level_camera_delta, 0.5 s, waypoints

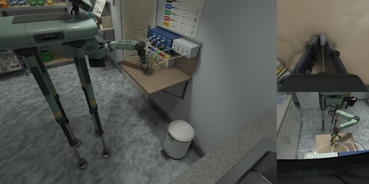R 88 672 1122, 25 97 -5, -97 25 -5, 23. Base. Camera 1495, 2 63 78, 100 -2 0

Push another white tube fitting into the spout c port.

R500502500499500499477 B500500500
